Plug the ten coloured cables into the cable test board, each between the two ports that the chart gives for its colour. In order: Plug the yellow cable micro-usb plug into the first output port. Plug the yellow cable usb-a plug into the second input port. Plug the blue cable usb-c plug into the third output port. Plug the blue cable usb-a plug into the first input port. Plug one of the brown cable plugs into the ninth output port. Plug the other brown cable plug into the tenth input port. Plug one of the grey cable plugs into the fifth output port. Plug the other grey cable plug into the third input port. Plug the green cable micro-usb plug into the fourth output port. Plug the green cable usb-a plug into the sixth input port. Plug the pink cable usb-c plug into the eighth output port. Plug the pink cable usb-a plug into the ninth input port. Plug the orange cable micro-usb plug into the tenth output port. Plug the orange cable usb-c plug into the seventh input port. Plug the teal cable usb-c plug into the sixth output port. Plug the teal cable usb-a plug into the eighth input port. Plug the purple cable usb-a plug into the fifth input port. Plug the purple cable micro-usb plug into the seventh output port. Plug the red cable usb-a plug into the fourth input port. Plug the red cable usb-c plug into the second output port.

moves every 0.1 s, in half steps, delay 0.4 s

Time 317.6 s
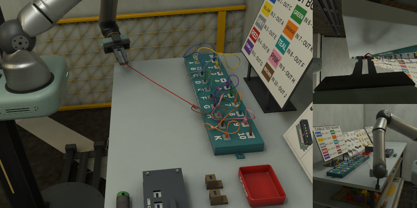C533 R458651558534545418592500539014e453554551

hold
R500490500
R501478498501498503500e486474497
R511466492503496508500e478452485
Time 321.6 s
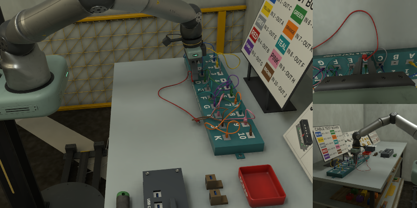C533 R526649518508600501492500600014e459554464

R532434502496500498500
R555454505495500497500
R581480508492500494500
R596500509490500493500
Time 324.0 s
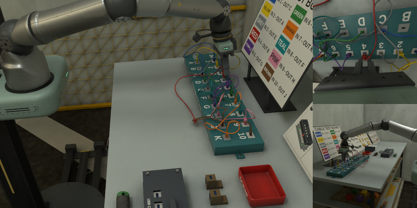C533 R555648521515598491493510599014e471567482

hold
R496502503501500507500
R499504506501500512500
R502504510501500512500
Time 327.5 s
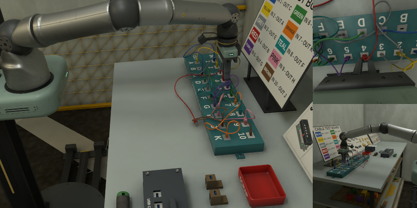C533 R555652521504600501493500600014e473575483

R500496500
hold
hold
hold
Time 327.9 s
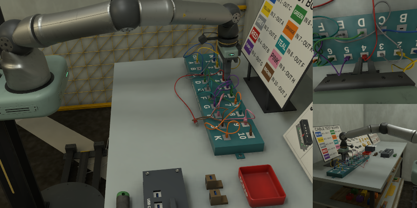C533 R555652521502600501493499600014e473575483

hold
hold
hold
hold
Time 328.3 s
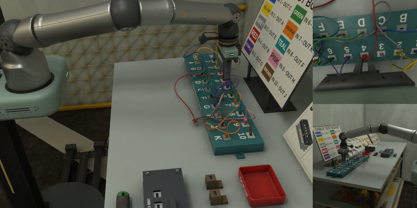C533 R555652521502600500493500600014e473575484

hold
hold
hold
hold
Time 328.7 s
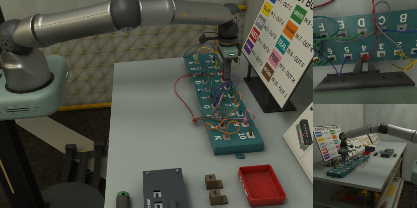C533 R555652521502600500493500600014e473575484

hold
hold
hold
hold
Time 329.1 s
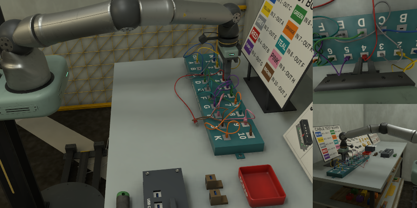C533 R555652521502600500493500600014e473575484

hold
hold
R500496500500500500514
R500498500
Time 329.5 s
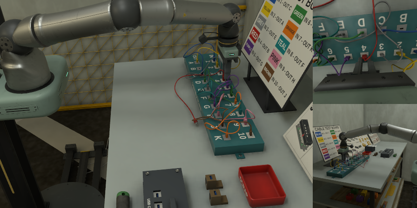C533 R555652521502600500493500600014e473575484

hold
hold
hold
R498494499
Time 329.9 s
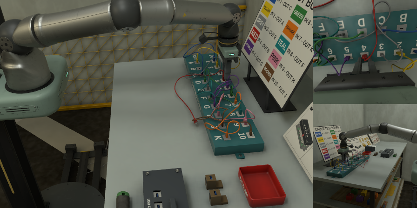C533 R555651521502600500493500600028e473575484

R498482499
R500464500
R498452499e495482497
R491442491500508500500e489472486
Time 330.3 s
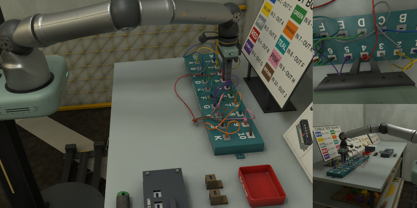C533 R555651521502600500493500600028e473575484

R481438480502522501500
R469438463502540501500
R458446448501554503500
R450460438501564503500
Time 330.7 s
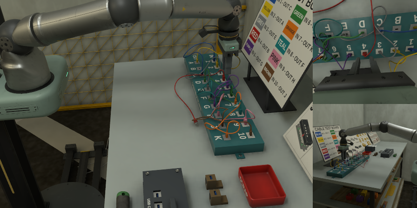C533 R554641520502600500495500600028e472570482

R447478436502570501500
R447502436500574500500e454454448
R449520440499574502500e459468456
R452536443501574503500
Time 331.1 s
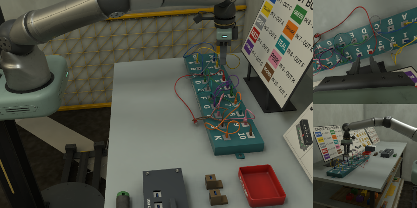C533 R546629509501600501533499594028e464557472

R455542442501574503500
R453546441502568501500
R452550443500560500500
R455552447499546502500
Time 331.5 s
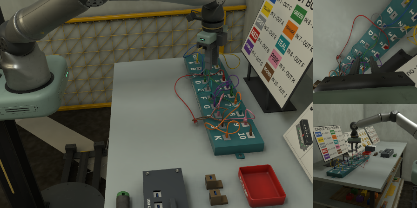C533 R535633496501600500578499562028e454549462

R461548452499532502500
R471538464500520500500
R480524477500512500500
R492512489
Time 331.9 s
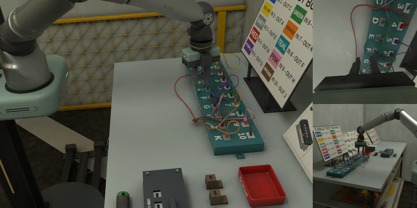C533 R525644483501600500598499522028e448545457

hold
R500500500
hold
hold
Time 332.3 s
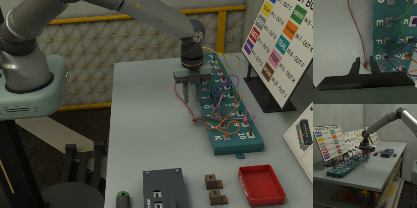C533 R520650478500600500599500511028e446545454

R503512495487500498490
R503524488472500498500e522494537
R504534482460500496500e534496557
R504538478453500495500e542500569
R504534487466500497500
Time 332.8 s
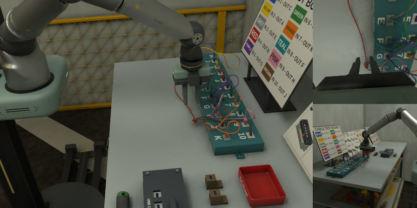C533 R520652477501600493599500511018e447544456

R504526493483500498500
R501518494
R500514500
R499508502
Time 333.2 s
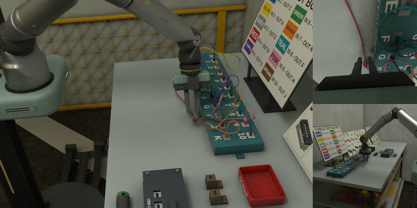C533 R521659473504594467599500511018e454545468

hold
R500500500
hold
R500500500500500500497
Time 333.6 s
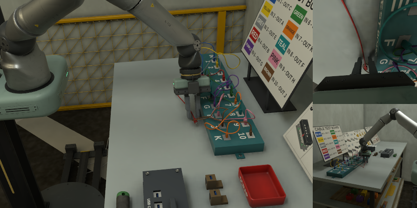C533 R521662473504594466599500511018e456546469

R500500500500500500497
R500500500500500500497
hold
R500500500500500500497
hold
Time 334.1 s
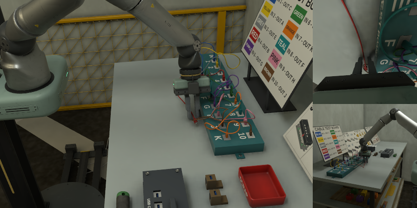C533 R521662473504594466599500511015e456546469

R500500500500500500497
hold
hold
hold
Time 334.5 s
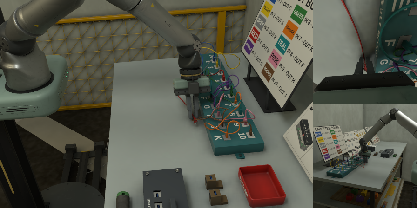C533 R521662473504594466599500511003e456546469

R500498500506500501497
R500496500515500501500
R500492500526500502500
R500490500533500505500
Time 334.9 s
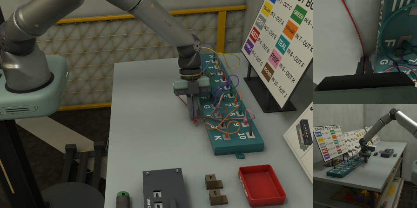C533 R521662473504594466599500511003e456546469

R500488500536500504500
R500488500536500504506
R499488502536500504500
R501488498537500502506
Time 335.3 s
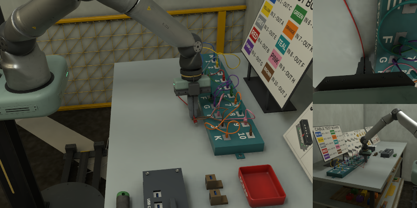C533 R521660473501599486599500511001e452547460

R499488497536500504500
R501488498536500504500
R502488496536500504500
R500488496538500505500
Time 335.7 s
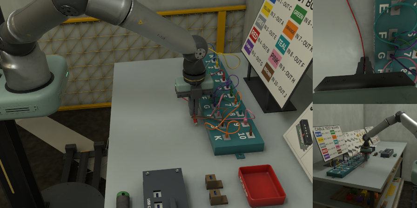C533 R521657473499599510599500512002e447553447

R502488496538500505500e484562456
R502486496534500503500
R502482496530500503500
R500480500523500503500
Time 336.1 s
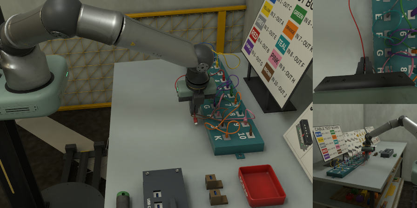C533 R521654473495593537599500512002e443563436

R501478503515500501500
R501474503509500500500
R497470505502500501500
R496468507494500499500
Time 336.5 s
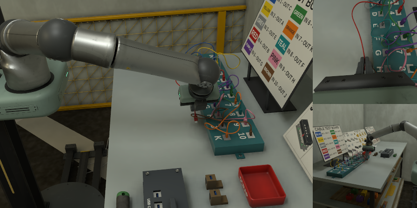C533 R522651472493582557599500512002e440573430

R495464506487500498500
R495464506485500499500
R495470506487500500500
R496480505491500500500
